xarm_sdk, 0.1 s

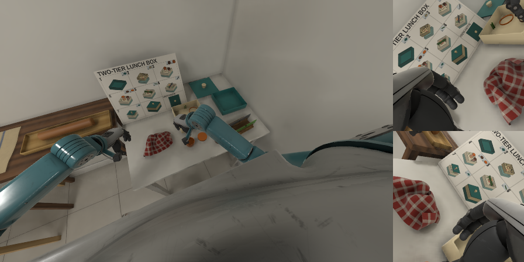R 424 -93 884, 0 -1 -100, 93 37 0, 47, tips 15 16 124, 21 78 126, 4 78 125. L 439 164 910, 0 0 -100, -93 37 0, 48, tips 15 -14 124, 21 -78 126, 4 -78 125. Base. Head -23 59. Camera 105 -26 1428, 47 -20 -86, -39 -92 0
right.set_servo_cartesian([424.1, -92.6, 884.2, -179.8, 0.4, 112.0])
right.set_gripper_position(415)
right.move_thumb(15.2, 15.9, 124.5)
right.move_index(21.0, 77.7, 125.6)
right.move_middle(4.1, 77.8, 125.4)
left.set_servo_cartesian([438.6, 164.1, 910.5, 179.8, 0.2, -111.6])
left.set_gripper_position(428)
left.move_thumb(15.4, -14.4, 124.5)
left.move_index(21.1, -77.7, 125.6)
left.move_middle(4.1, -77.8, 125.4)
base.move(0.0, 0.0, 0.0)
head.move(-22.9, 59.4)

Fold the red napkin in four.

right.set_servo_cartesian([440.8, -65.9, 876.2, -180.2, 0.0, 115.0])
right.set_gripper_position(303)
right.move_thumb(15.2, 22.0, 124.5)
right.move_index(21.1, 71.7, 125.7)
right.move_middle(4.1, 72.8, 125.4)
left.set_servo_cartesian([442.5, 175.5, 879.5, 180.3, 0.2, -114.6])
left.set_gripper_position(303)
left.move_thumb(15.4, -23.4, 124.5)
left.move_index(21.1, -71.7, 125.6)
left.move_middle(4.1, -72.8, 125.4)
